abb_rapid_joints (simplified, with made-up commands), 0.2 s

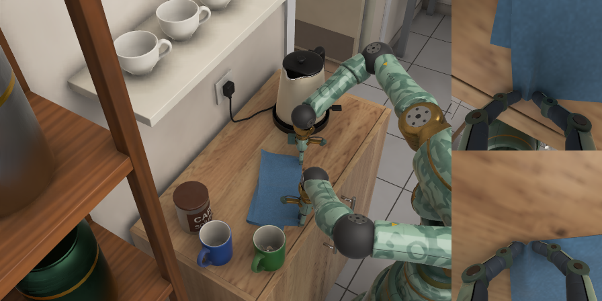R joints 67 95 -84 118 81 -68 -46, 276 -368 10, 0 0 -100, 32 95 1, 8, tips 0 -10 96, 0 10 96. L joints 100 -14 -114 84 -94 63 -7, 339 -163 10, 17 -6 -98, -29 -96 0, 8, tips 0 10 96, 0 -9 96. Torso joints 313. Camera 586 569 1130, -7 -67 -74, -98 18 -8
T_ROB_R: MoveAbsJ [67.2,95.0,-83.7,117.8,81.2,-68.4,-46.5], v10, fine, tool0;
T_ROB_R: g_MoveTo 8.4;
T_ROB_R: Set_thumb [0.0,-9.7,96.0];
T_ROB_R: Set_index [0.0,9.6,95.8];
T_ROB_L: MoveAbsJ [100.0,-14.1,-114.5,83.8,-94.3,63.4,-6.6], v10, fine, tool0;
T_ROB_L: g_MoveTo 8.3;
T_ROB_L: Set_thumb [0.0,9.8,96.2];
T_ROB_L: Set_index [0.0,-9.4,96.4];
Set_torso [312.9];

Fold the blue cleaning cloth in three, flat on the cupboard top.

T_ROB_R: MoveAbsJ [66.9,94.4,-83.9,117.9,80.7,-68.3,-45.8], v20, fine, tool0;
T_ROB_R: g_MoveTo 2.1;
T_ROB_R: Set_thumb [0.0,-5.7,96.0];
T_ROB_R: Set_index [0.0,6.6,96.8];
T_ROB_L: MoveAbsJ [99.6,-14.6,-114.7,83.1,-94.4,63.4,-6.6], v20, fine, tool0;
T_ROB_L: g_MoveTo 0.0;
T_ROB_L: Set_thumb [0.0,4.8,96.2];
T_ROB_L: Set_index [0.0,-5.5,96.5];
